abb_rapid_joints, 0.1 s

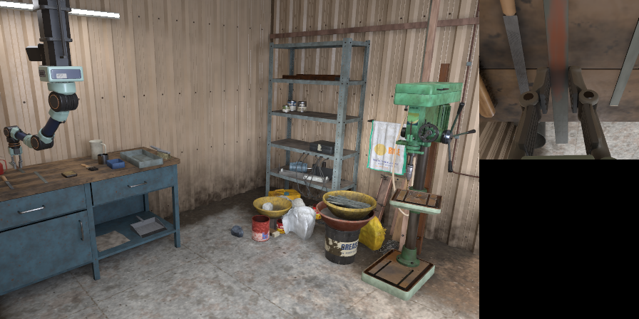R joints -16 38 65 0 -103 16, 532 154 230, 1 0 -100, 0 -100 0, 20. Torso joints 342. Base. Camera -2062 706 874, 68 -69 -26, -71 -70 0
MoveAbsJ [-16.1,38.2,65.1,0.0,-102.9,16.2], vmax, fine, tool0;
g_MoveTo 19.5;
Set_torso [342.3];
Set_base [0.0,0.0,0.0];

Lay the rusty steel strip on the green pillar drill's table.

MoveAbsJ [-16.2,38.5,67.4,-0.1,-105.7,16.2], vmax, fine, tool0;
g_MoveTo 0.0;
Set_base [0.0,-0.1,0.0];
